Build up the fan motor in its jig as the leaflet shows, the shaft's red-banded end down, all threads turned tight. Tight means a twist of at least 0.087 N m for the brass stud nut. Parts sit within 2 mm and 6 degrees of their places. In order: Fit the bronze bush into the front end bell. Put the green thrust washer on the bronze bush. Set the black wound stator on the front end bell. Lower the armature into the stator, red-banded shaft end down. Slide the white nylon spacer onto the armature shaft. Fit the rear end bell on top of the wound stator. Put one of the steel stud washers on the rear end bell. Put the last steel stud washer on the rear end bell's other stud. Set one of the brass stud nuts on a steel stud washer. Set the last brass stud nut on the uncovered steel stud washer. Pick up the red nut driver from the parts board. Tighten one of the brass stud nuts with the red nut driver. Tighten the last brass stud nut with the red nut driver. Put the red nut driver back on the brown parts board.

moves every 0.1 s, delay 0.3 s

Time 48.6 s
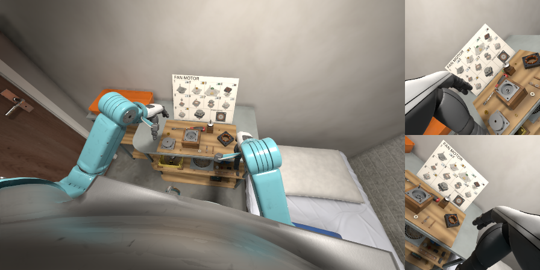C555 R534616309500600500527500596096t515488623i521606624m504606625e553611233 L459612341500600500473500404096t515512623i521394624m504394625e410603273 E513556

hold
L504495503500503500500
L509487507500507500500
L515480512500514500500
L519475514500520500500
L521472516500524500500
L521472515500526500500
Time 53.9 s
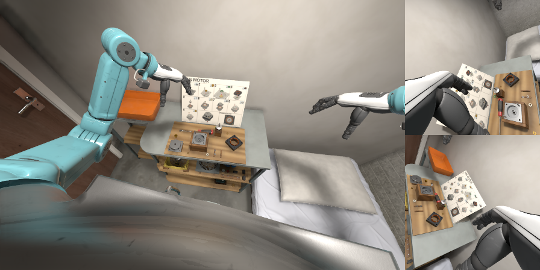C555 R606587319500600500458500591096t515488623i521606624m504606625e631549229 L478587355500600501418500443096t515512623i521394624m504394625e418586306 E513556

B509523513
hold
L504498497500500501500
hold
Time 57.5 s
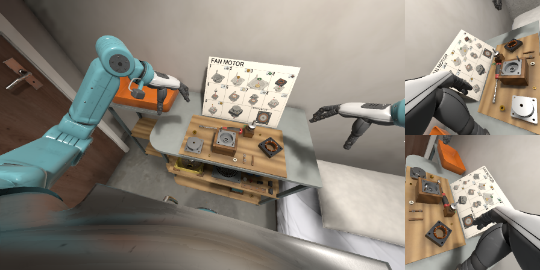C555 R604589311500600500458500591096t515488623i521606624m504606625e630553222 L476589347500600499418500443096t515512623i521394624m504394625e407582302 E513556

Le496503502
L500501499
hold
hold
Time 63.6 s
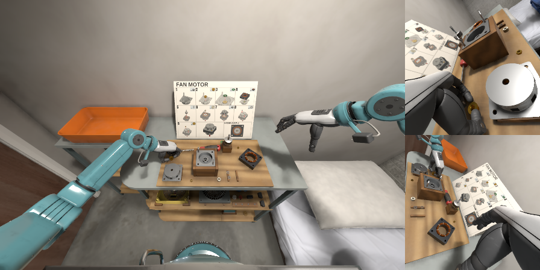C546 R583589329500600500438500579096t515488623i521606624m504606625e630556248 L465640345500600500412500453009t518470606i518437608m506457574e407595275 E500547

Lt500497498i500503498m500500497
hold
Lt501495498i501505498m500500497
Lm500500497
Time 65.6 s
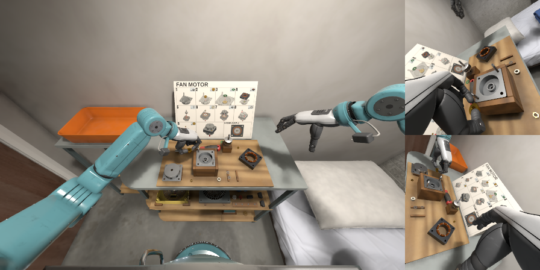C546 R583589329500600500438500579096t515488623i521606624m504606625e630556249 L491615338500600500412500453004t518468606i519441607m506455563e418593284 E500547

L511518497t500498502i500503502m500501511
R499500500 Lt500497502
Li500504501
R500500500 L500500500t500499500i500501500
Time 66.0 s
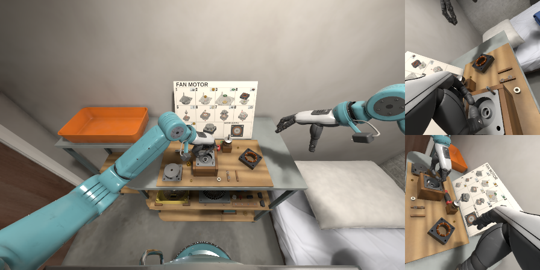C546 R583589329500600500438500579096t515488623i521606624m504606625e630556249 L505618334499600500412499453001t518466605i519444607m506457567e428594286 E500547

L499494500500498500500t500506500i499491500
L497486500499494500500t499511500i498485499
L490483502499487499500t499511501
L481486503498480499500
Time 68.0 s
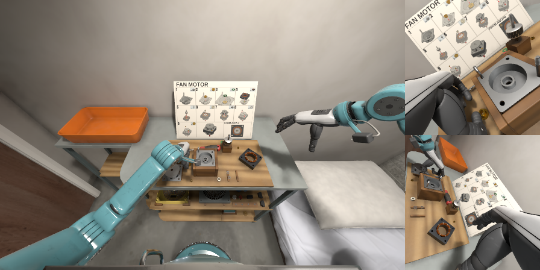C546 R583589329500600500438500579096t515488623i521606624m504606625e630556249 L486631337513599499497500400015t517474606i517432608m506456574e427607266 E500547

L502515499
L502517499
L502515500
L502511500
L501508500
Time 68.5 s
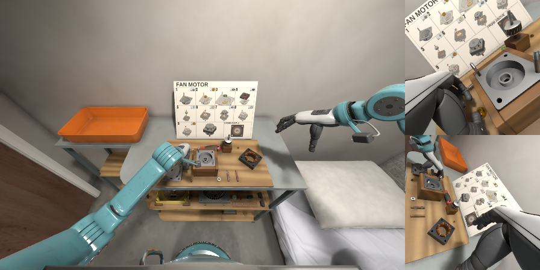C546 R583589329500600500438500579096t515488623i521606624m504606625e630556249 L486634337512599499496500400015t517474606i517432608m506456574e427608265 E500547

L500505500
hold
L500501500
hold
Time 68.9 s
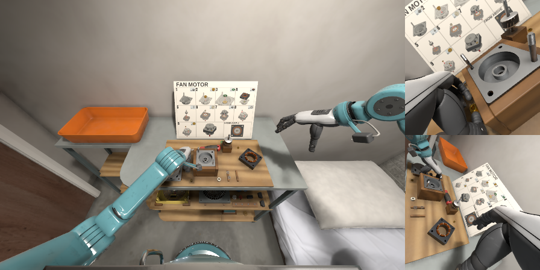C546 R583589329500600500438500579096t515488623i521606624m504606625e630556249 L487639337512599499496500400015t517474606i517432608m506456574e428608263 E500547

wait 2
Lt500495500i500505500
hold
Li501505500
Li501505500
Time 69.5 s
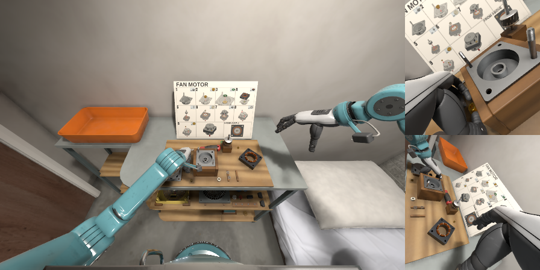C546 R583589329500600500438500579096t515488623i521606624m504606625e630556249 L487640337512599499496500400015t517474606i517432608m506456574e428609263 E500547

Li501505500
Lt500498500i500505500
Lt500497500i500505500
Lt500496500i500505500
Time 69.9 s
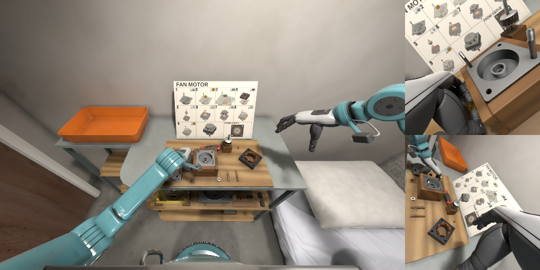C546 R583589329500600500438500579096t515488623i521606624m504606625e630556249 L487640337512599499496500400007t517469606i518438608m506456574e428609263 E500547

Lt501500500i500501500
Lt501499498i501502498m500500499
Lt501497497i501504497m500500497
hold
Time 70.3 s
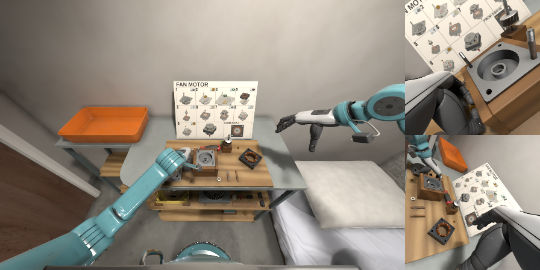C546 R583589329500600500438500579096t515488623i521606624m504606625e630556249 L487640337512599500496500400004t517468607i518442609m506456574e428609263 E500547

Lt500496498i501505497m500500497
Lm500500497
Lm500500497
Lm500500497
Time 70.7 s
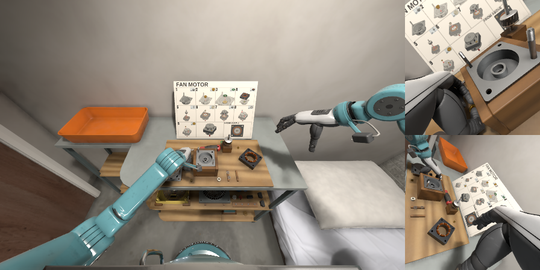C546 R583589329500600500438500579096t515488623i521606624m504606625e630556249 L487640337512599499496500400003t518467606i518441608m506456571e428609263 E500547

hold
L500496500m500500497
L500491500
L500481500m500500497
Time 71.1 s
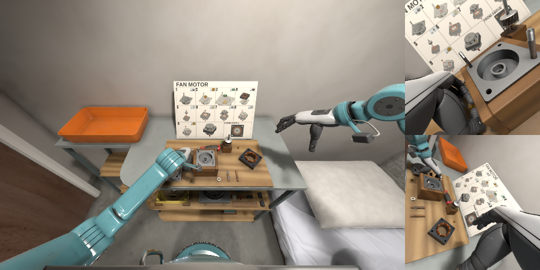C546 R583589329500600500438500579096t515488623i521606624m504606625e630556249 L487640337512599499496500400003t518467606i519441608m506456568e428609263 E500547

L501471500500502500500
L501461500500504500500
L502454500500506501500m500499499
L503449500500507500500e500485528
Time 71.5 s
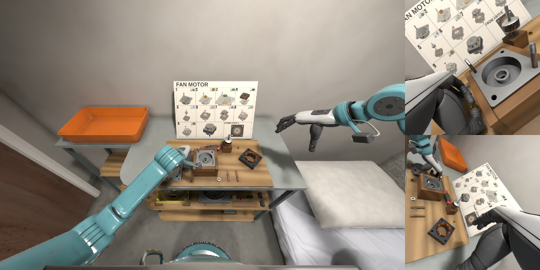C546 R583589329500600500438500579096t515488623i521606624m504606625e630556249 L487634336512599500496500400003t518467607i519441608m506456564e428608264 E500547

L505447500500507500500e495478535
L511457500500508500500e499478533
L522474499499508500500e505481527
L529499498499508500500e506488517
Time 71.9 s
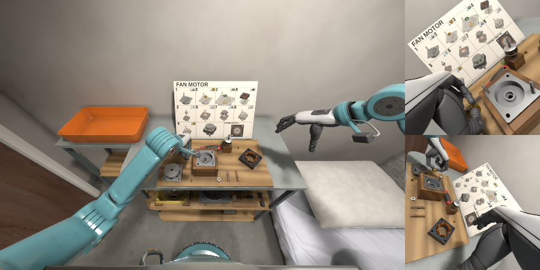C546 R583589329500600500438500579096t515488623i521606624m504606625e630556249 L488615336512599499488501401004t518467607i519441608m506455563e428604272 E500547

L530524498500507500500e499494507
L525537498500506500500e499501498
L520536499500504499500e504506494
L516528499500503499500
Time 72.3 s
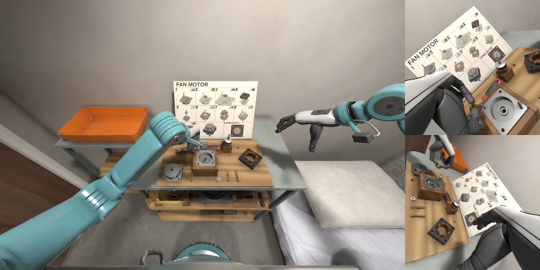C546 R583589329500600500438500579096t515488623i521606624m504606625e630556249 L497608335511599497476500403004t518467607i519441608m506455563e429596284 E500547

L510519499
L504511499
hold
L500501500
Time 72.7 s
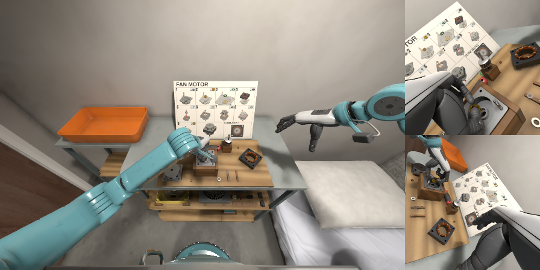C546 R583589329500600500438500579096t515488623i521606624m504606625e630556249 L505621335511599496471500404004t518467607i519441608m506455563e430598282 E500547

hold
hold
L500501502
L500503503
L500503503
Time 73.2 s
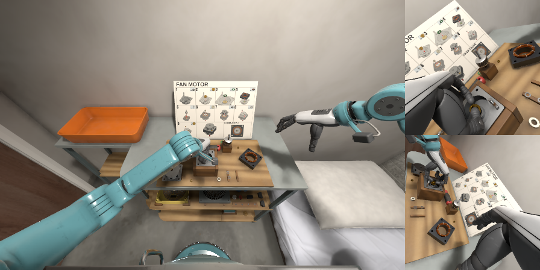C546 R583589329500600500438500579096t515488623i521606624m504606625e630556249 L506623334512599496471500404004t518467607i519441608m506455563e431599281 E500547

hold
hold
L500500500
hold
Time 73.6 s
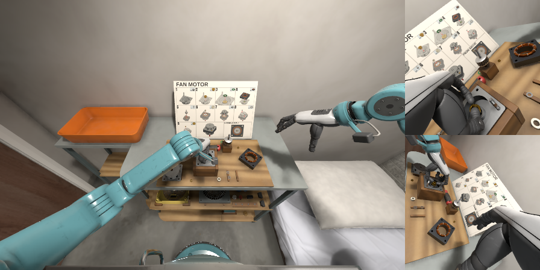C546 R583589329500600500438500579096t515488623i521606624m504606625e630556248 L506624335512599496471500404004t518467607i519441608m506455563e431599281 E500547

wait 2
L500500501
hold
L500502501
L500503500
L500503500
L500502500
hold
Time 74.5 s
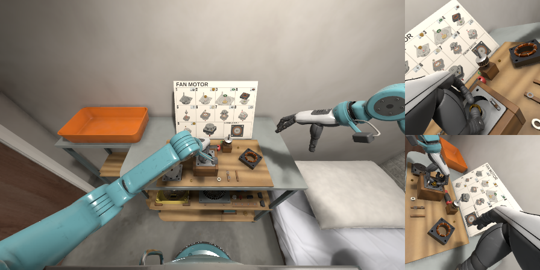C546 R583589329500600500438500579096t515488623i521606624m504606625e630556249 L506624336512599496471500404004t518467607i519441608m506455563e431599281 E500547

hold
hold
Lt499498499i500503499
Lt500500501i500501500
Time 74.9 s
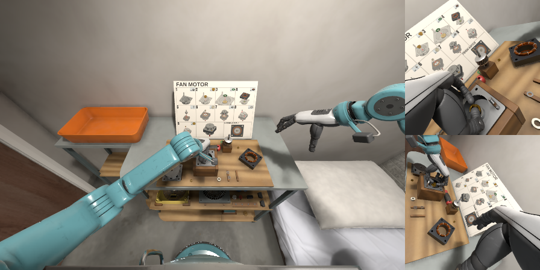C546 R583589329500600500438500579096t515488623i521606624m504606625e630556249 L506625336512599496471500404004t518467607i519441608m506455563e431599281 E500547

Lt500501500i500499500
Lt500502500i500498500
Lt500503500i500497500
Lt500505501i499494500m500501505
Lt500503500m500500506
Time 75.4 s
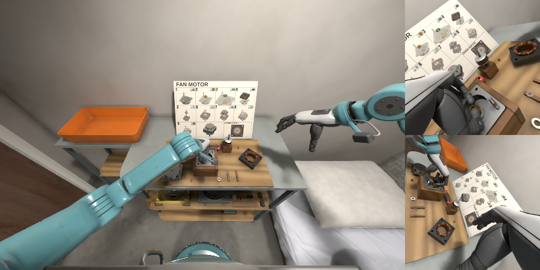C546 R583589329500600500438500579096t515488623i521606624m504606625e630556249 L506625336512599496471500404004t518468607i519441608m506455563e431599281 E500547

Lm500500506
Lm500500506
Lm500501505
L500498500
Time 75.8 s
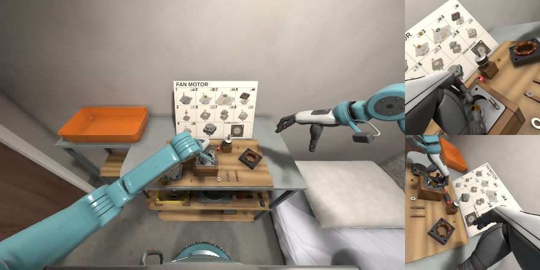C546 R583589329500600500438500579096t515488623i521606624m504606625e630556249 L506625336512599496471500404011t518472607i518436608m506456567e431599281 E500547

L500494500m500500502
L501486500500500502500
L501475500501500505500
L502468500502500507500
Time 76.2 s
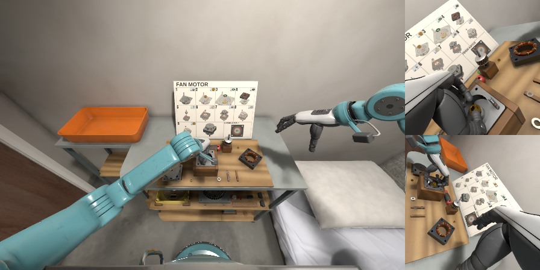C546 R583589329500600500438500579096t515488623i521606624m504606625e630556249 L506625336512599496471500404011t518472607i518435608m506457573e431599281 E500547

L502466500502500508500e510482520
L501473500502500507500e506482519
L500486500e502489511
hold
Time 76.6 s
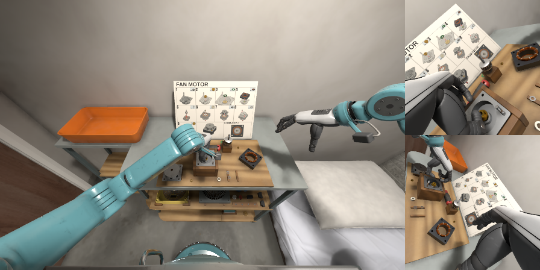C546 R583589329500600500438500579096t515488623i521606624m504606625e630556249 L506616336506600498471500404011t518472607i518435608m506456574e434595285 E500547

hold
hold
Lt500500501i500498502
Lt500506508i498491510
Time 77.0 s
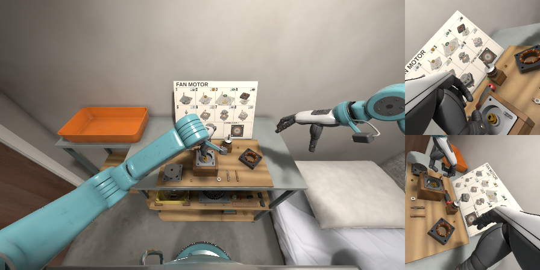C546 R583589329500600500438500579096t515488623i521606624m504606625e630556249 L506609336500600500471500404011t518472607i518435608m506456574e436591290 E500547

Lt501521516i497476516
Lt500530516i498468513
Lt500530509i500474506
Lt498520501
Lt497511498i500494498
hold
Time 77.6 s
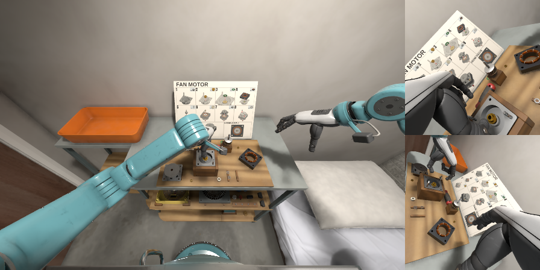C546 R583589329500600500438500579096t515488623i521606624m504606625e630556249 L506609336500600500471500404042t519490622i515411625m506456574e436591290 E500547

hold
hold
L500502500501506504500t500493501i500502500
L501505499502512507500t500489501i500508500
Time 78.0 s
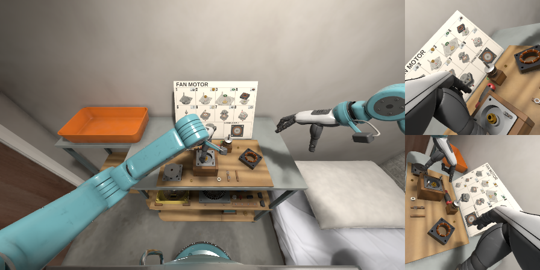C546 R583589329500600500438500579096t515488623i521606624m504606625e630556249 L506609336500600500471500404069t515511623i515399625m506456574e436591290 E500547

L501506498504517511500t500487501i500510500
L502506498507522514500t500488500
L502506498509525515500t500488500i500508499
L501507497510526514500t500488500i500510500
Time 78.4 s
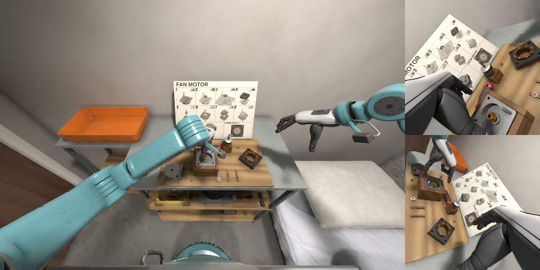C546 R583589329500600500438500579096t515488623i521606624m504606625e630556249 L506610336493600503460500408057t515503624i515406627m506456574e435590291 E500547

L500507497512527513500t500488500i500511500
L500507496513527513500t500489500i500512500
L500507496515527511500t500491500i500512500
L499508496515526510500t500492500i500512500e477493499
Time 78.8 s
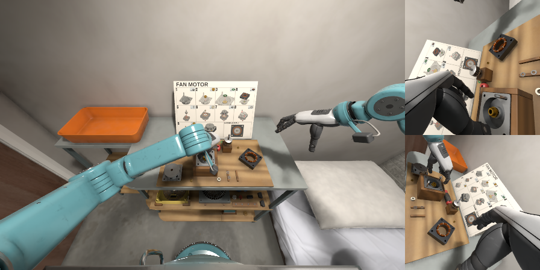C546 R583589329500600500438500579096t515488623i521606624m504606625e630556249 L506613335477595523430500429037t515489625i515417626m506456574e432587293 E500547

L498508497514524508500t500491500i500506500e477493498
L498507498513520505500t500499500i500503500e479495497
L499508498509514503500t500497499i500506499m500500499
L499508498505509502500t500498500i500503500m499500500
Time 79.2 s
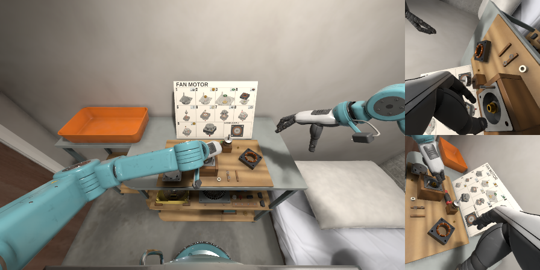C546 R583589329500600500438500579096t515488623i521606624m504606625e630556249 L506615335477582552408500461019t515478625i515431626m506456574e424585294 E500547

Li500502499
L500502499501501500500t500494499i501505499m500500499
Lt499500500i499500500m500500501
Lt500497499i500503500m501500500
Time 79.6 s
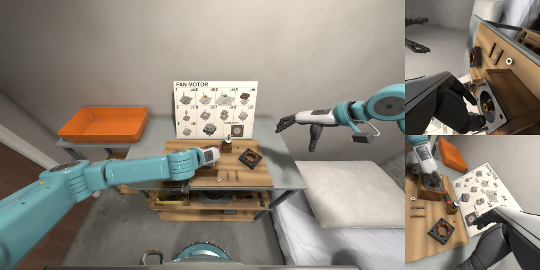C546 R583589329500600500438500579096t515488623i521606624m504606625e630556249 L505618335485575565402499479013t515474624i515435625m506456574e417583293 E500547

L500501501t500502501i500495501m500500501
L500503501t500502500i500496500
L500504501
L501505500t500501500
L501506500
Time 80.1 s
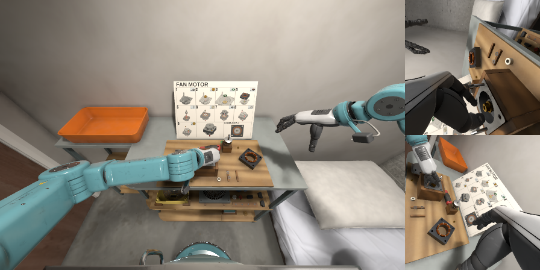C546 R583589329500600500438500579096t515488623i521606624m504606625e630556249 L505618335486574566402500479009t515471624i515437625m506457574e417584292 E500547

L500506500
L500505500
L500505500
L500504500
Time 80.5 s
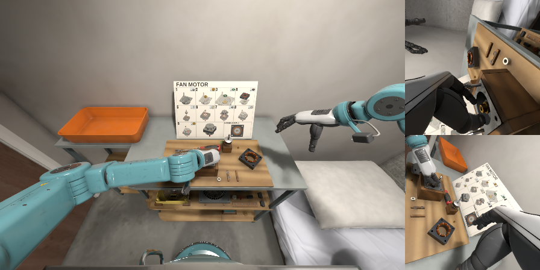C546 R583589329500600500438500579096t515488623i521606624m504606625e630556249 L506620335486574565402500479013t515473624i515433625m506456574e417584292 E500547

L500503500
L500503500
hold
hold
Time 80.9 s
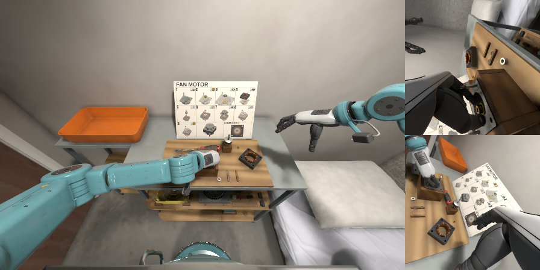C546 R583589329500600500438500579096t515488623i521606624m504606625e630556249 L506622335486574566402500479013t515473624i515433625m506456574e417585291 E500547

Li500499501
hold
Lt500497500i500500501
Lt500495500
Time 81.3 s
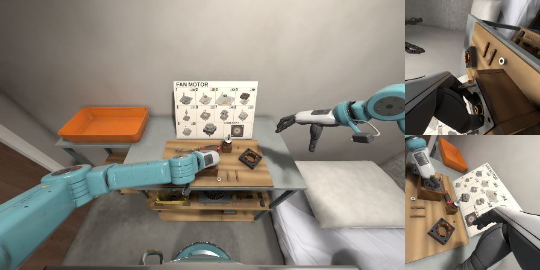C546 R583589329500600500438500579096t515488623i521606624m504606625e630556249 L506623335486574566402500479013t515473624i515434625m506456574e417586291 E500547

L500501500t500495500
Lt500495500
Lt500496500i500499500
Lt500496500
Lt500496500
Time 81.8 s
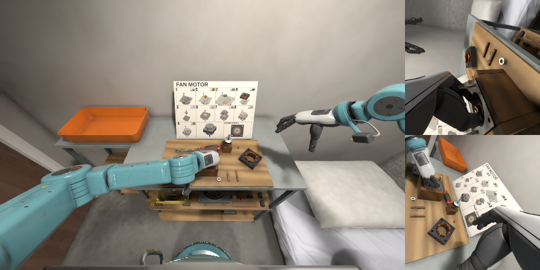C546 R583589329500600500438500579096t515488623i521606624m504606625e630556249 L506623335486574565402500479009t515469624i515435626m506457574e417586291 E500547

Lt500496500
Lt500496500
Lt500500499i500502500
Lt500497498i500506498m500500499
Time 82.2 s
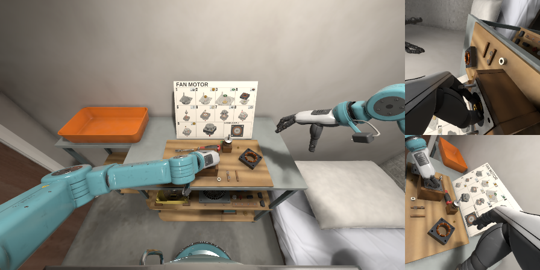C546 R583589329500600500438500579096t515488623i521606624m504606625e630556249 L506623335485574565402500479004t515465624i515435626m506456574e417586291 E500547

Lt500493497i501510497m500500497
Lt501490497i502511497
Lt501493498i501506498m500500497
Lt500496499i500503499m500500497
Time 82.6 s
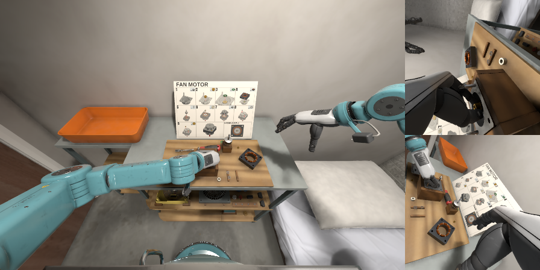C546 R583589329500600500438500579096t515488623i521606624m504606625e630556249 L506623335485574565402500479002t515463624i515435626m506457574e417586291 E500547

Lm500500497
Lm500500497
Lm500500497
hold
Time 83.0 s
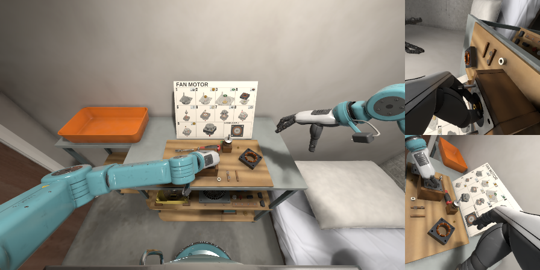C546 R583589329500600500438500579096t515488623i521606624m504606625e630556249 L506623335486574565402500479001t515463624i515437625m506456570e417586291 E500547

hold
L500497500
L500492500499500499500
L499483501497499499500
L497475502493496498500
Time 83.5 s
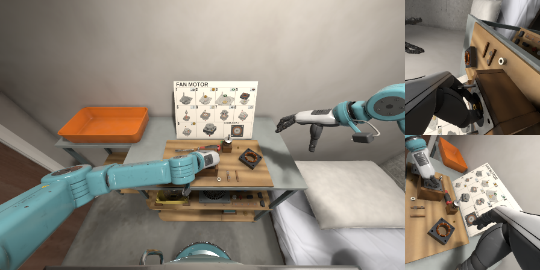C546 R583589329500600500438500579096t515488623i521606624m504606625e630556249 L506623335486574565402500479002t515463624i515436625m506456567e417586291 E500547

L493471503487493496500
L487473505483491494500
L481481507481490493500
L477491508480489492500
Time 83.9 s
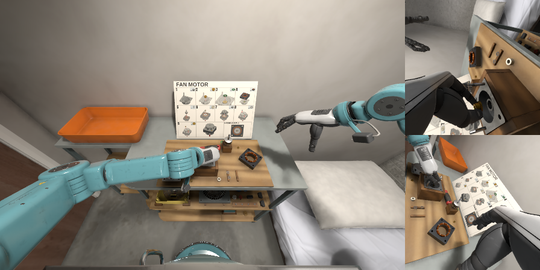C546 R583589329500600500438500579096t515488623i521606624m504606625e630556249 L505617335485578561403500476002t515463624i515436625m506456567e417583293 E500547

L475499509480489491500
L476504509481489491500
L478507508481489490500
L479508508482489489500
